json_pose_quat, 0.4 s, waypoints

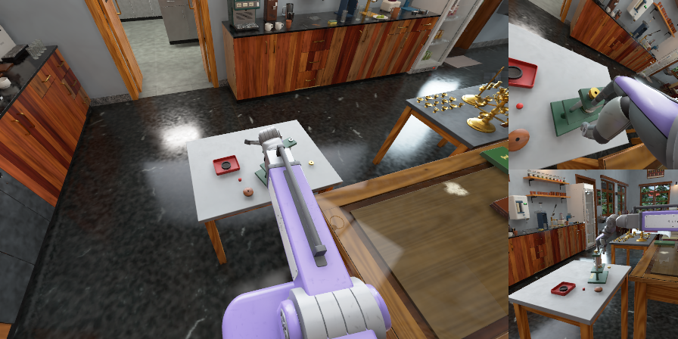R 686 -55 234, 0 0 -100, 90 -43 0, 20, tips 15 20 122, 14 75 122, 6 36 87, -9 32 78, -18 32 70. Base. Head -12 49. Camera 32 154 920, 64 -14 -75, -21 -98 0
{"arm": {"position": [0.686, -0.055, 0.234], "rotation": [0.000, 0.847, 0.532, 0.000], "gripper": 0.020, "thumb": [0.015, 0.020, 0.122], "index": [0.014, 0.075, 0.122], "middle": [0.006, 0.036, 0.087], "ring": [-0.009, 0.032, 0.078], "little": [-0.018, 0.032, 0.070]}, "base": [0.000, 0.000, 0.000], "head": [-0.213, 0.855]}

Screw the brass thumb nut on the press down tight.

{"arm": {"position": [0.732, -0.053, 0.233], "rotation": [-0.001, 0.847, 0.532, -0.001], "gripper": 0.021, "thumb": [0.014, 0.020, 0.122], "index": [0.015, 0.075, 0.123], "middle": [0.006, 0.036, 0.086], "ring": [-0.009, 0.031, 0.077]}}
